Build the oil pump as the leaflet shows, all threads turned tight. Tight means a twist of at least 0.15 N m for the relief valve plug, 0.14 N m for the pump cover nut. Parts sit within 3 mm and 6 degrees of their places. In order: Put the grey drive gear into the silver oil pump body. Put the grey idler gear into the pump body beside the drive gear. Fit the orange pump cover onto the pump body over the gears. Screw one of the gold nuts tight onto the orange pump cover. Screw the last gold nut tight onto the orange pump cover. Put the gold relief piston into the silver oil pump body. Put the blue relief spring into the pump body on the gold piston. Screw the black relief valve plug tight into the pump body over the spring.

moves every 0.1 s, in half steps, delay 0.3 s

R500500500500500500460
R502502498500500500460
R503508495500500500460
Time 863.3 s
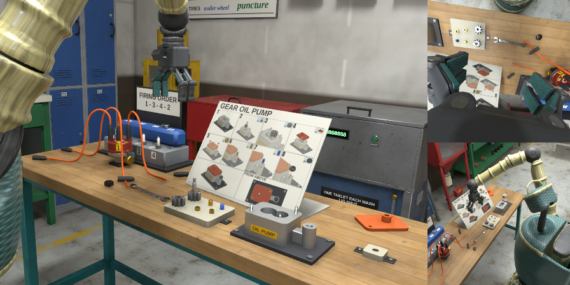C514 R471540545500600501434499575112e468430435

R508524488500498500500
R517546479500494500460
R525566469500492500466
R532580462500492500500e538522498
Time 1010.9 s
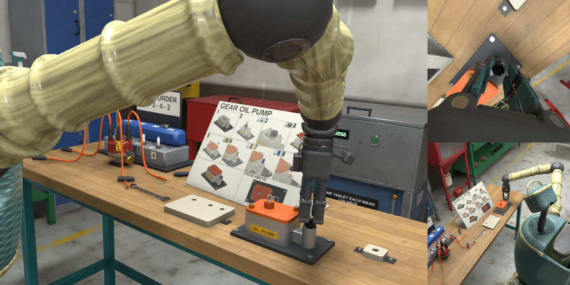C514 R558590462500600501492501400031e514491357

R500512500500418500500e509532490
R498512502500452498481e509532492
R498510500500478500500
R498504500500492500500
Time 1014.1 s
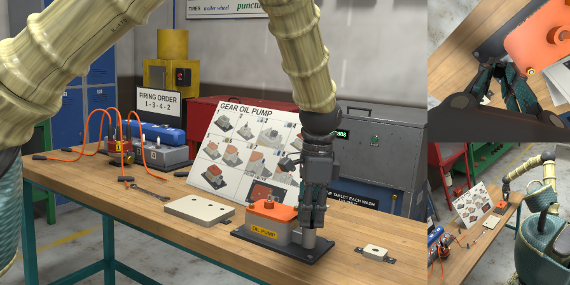C514 R558593463500600502527498596022e501454393

R498500498498618502500
R498500498498618502500e467474595
R498500498496616503500
R498502498496614503500e469488594
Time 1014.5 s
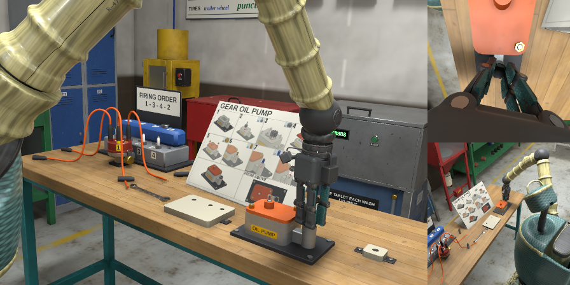C514 R558593463501600502586498550022e496448406

R498500500496608503500
R498500500498590502500
R498500500498560502500e486500549
R498500500498530502500
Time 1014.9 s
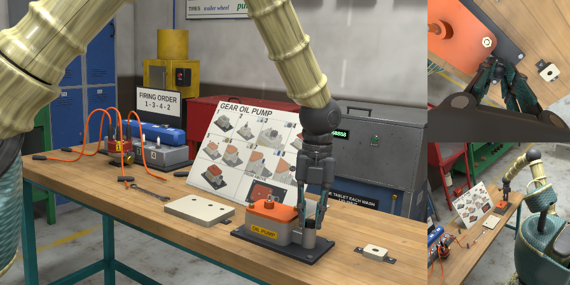C514 R557593463501600502591500458022e487443430

hold
R498500498500504500500
hold
hold
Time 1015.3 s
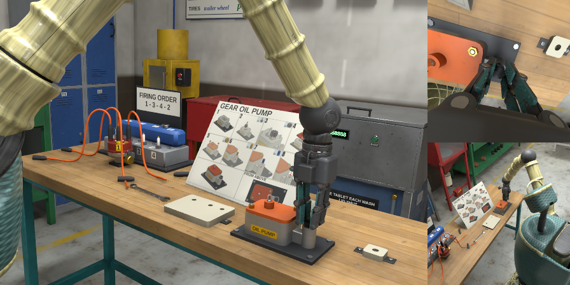C514 R557593463500600501575501434022e485443436

R500498500500500500500
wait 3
R500498500500500500511
hold
hold
R498500500
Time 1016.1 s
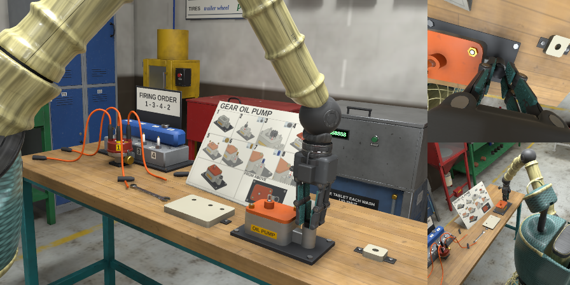C514 R557593463501600501575501434022e485443436

hold
R498494500
R498482500500502500500
R496462503
R489440508498500500537
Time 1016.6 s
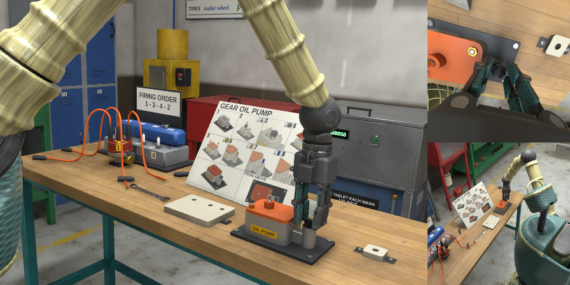C514 R557593463500600501575501434033e485442436

R475424519
R458416529e423454523
R440412543e408452530
R434414552e402456531
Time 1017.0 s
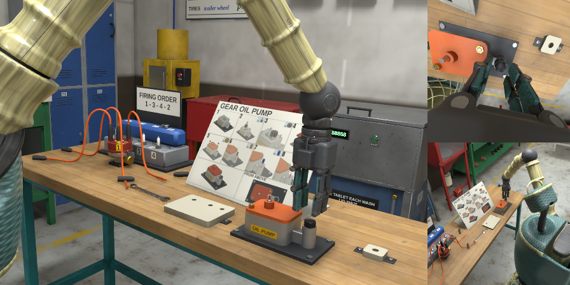C514 R556584464500600501575500433041e480438436

R437424547500500502500e403466541
R448440539e419476538
R468464526e450486527
R486484511e473496519
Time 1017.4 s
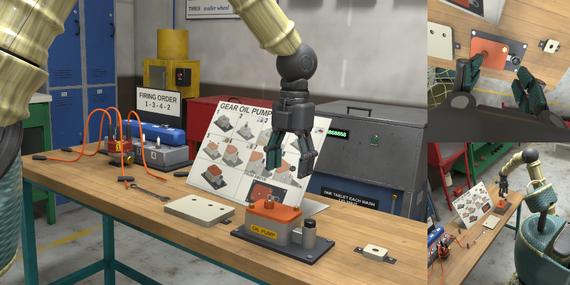C514 R542563474501600501575500433070e455427444

R496496503e485502519
Re491504516
hold
hold
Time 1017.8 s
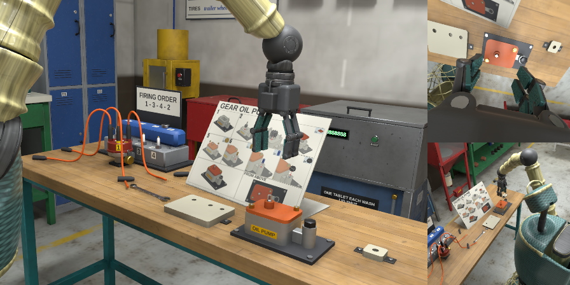C514 R537558478500600501575500433070e447425449

hold
hold
hold
hold
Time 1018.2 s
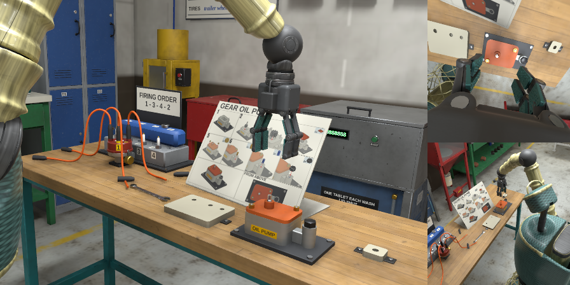C514 R537558478500600501575501433070e447425450

hold
hold
hold
hold
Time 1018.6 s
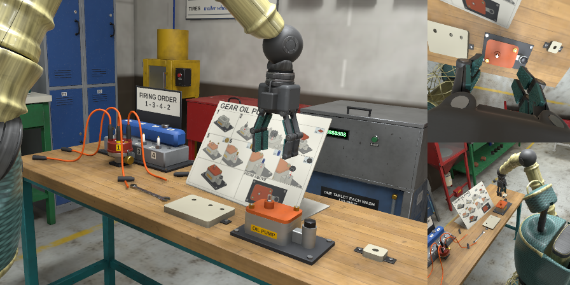C514 R537558478500600501575501433070e447425450

hold
hold
hold
hold
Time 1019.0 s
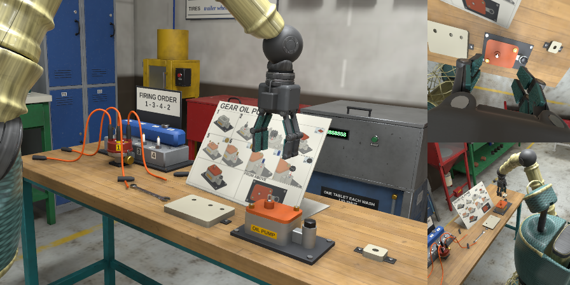C514 R537558478500600501575501433070e447425450

done
